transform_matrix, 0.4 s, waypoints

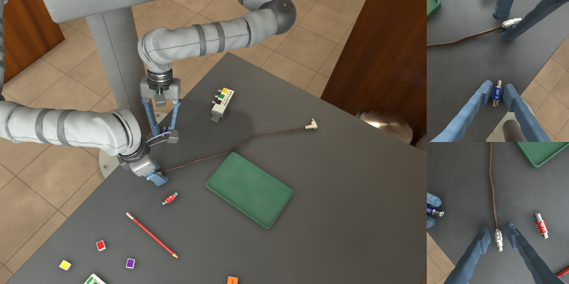R 558 -23 17, -1 22 -97, 100 7 0, 28. L 440 32 17, 34 -17 -93, -44 -90 0, 21. Camera 970 -50 834, -47 21 -86, 38 93 2
right matrix: -0.065 0.998 -0.015 0.558 0.973 0.066 0.223 -0.023 0.223 0.000 -0.975 0.017; gripper: 0.028
left matrix: 0.831 -0.441 0.339 0.440 -0.409 -0.897 -0.166 0.032 0.377 -0.001 -0.926 0.017; gripper: 0.021

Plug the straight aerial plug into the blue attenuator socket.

right matrix: -0.064 0.998 -0.016 0.558 0.973 0.066 0.222 -0.023 0.223 -0.001 -0.975 0.015; gripper: 0.018
left matrix: 0.827 -0.441 0.348 0.440 -0.405 -0.897 -0.174 0.032 0.389 0.003 -0.921 0.014; gripper: 0.011
